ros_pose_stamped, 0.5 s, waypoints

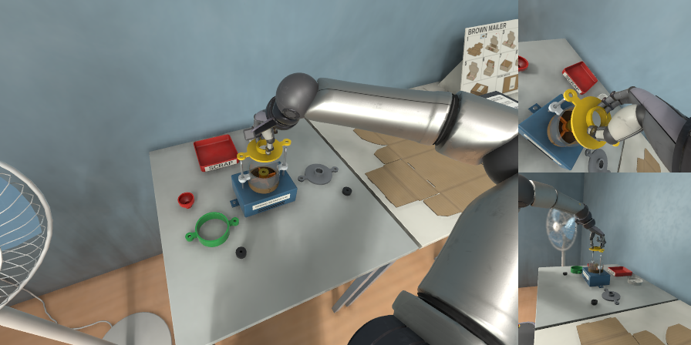R 523 -209 200, 1 0 -100, 100 0 1, 32, tips 13 17 104, 20 61 105, 5 62 105, -9 34 50. Base. Head -22 48. Camera 124 -32 580, 62 -26 -74, -38 -92 0
pose: {position: {x: 0.5226, y: -0.2092, z: 0.1997}, orientation: {x: 0.706, y: 0.708, z: 0.001, w: 0.003}}
gripper: {position: 0.0323}
thumb: {thumb_x: 0.0131, thumb_y: 0.0167, thumb_z: 0.1043}
index: {index_x: 0.0203, index_y: 0.0613, index_z: 0.1055}
middle: {middle_x: 0.0051, middle_y: 0.0619, middle_z: 0.1053}
ring: {ring_x: -0.0086, ring_y: 0.0338, ring_z: 0.0500}
base: {forward: 0.0000, left: 0.0000, turn_left: 0.000}
head: {pan: -0.390, tilt: 0.832}

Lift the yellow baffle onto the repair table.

pose: {position: {x: 0.4187, y: -0.1989, z: 0.1397}, orientation: {x: 0.505, y: 0.863, z: 0.000, w: 0.000}}
gripper: {position: 0.0176}
thumb: {thumb_x: 0.0143, thumb_y: 0.0379, thumb_z: 0.0993}
index: {index_x: 0.0190, index_y: 0.0506, index_z: 0.1033}
middle: {middle_x: 0.0049, middle_y: 0.0510, middle_z: 0.1021}
ring: {ring_x: -0.0087, ring_y: 0.0354, ring_z: 0.0473}
base: {forward: 0.0001, left: 0.0000, turn_left: 0.001}
head: {pan: -0.388, tilt: 0.832}
